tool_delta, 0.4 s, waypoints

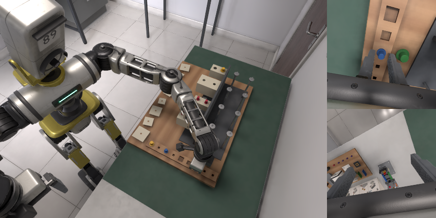R -278 507 66, 0 100 0, 67 0 74, 110. L 142 824 271, 0 100 -1, 47 1 88, 26. Base. Camera 877, 0 83 55, 100 0 0

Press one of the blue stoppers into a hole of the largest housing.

R500500500 L500500508 B500500500
